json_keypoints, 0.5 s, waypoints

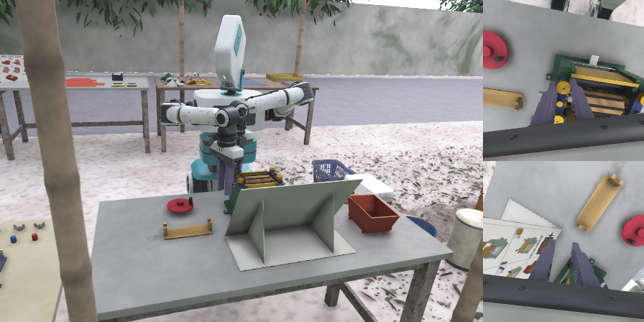R 600 -140 197, 0 0 -100, -91 -42 0, 32. L 395 -49 169, 0 1 -100, -34 94 1, 25. Base. Camera 1664 -390 748, -89 26 -37, 26 97 5
{"right": {"points": [599.4, -139.6, 316.7, 623.1, -129.2, 196.8, 576.3, -150.8, 196.7]}, "left": {"points": [394.7, -49.3, 289.3, 387.0, -27.5, 169.4, 402.2, -69.9, 169.2]}, "base": [0.0, 0.0, 0.000]}

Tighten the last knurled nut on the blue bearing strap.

{"right": {"points": [599.1, -139.1, 316.8, 622.5, -128.9, 196.8, 576.2, -150.3, 196.8]}, "left": {"points": [394.9, -48.5, 289.2, 401.9, -41.2, 169.2, 387.2, -54.8, 169.2]}}
